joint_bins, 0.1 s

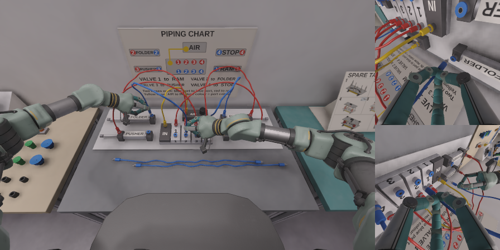R joints 59 38 -84 109 49 -36 39, 535 -2 138, 46 70 -55, 34 43 83, 0, tips 0 -5 142, 7 0 148, -7 1 147. L joints 70 45 -87 75 124 -40 -36, 655 198 137, 43 -62 -66, -38 53 -76, 0, tips 0 4 143, 7 -1 148, -6 -2 148. Torso joints 459. Base. Head 0 50. Camera 105 1 670, 64 0 -77, 0 -100 0

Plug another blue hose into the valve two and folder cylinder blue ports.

128 128 128 128 128 128 128 73 128 128 128 128 128 128 128 128 128 128 128 128 128 128 128 128 75 128 128 128 128 128 128 128 128 128 128 128 128 128 128 128
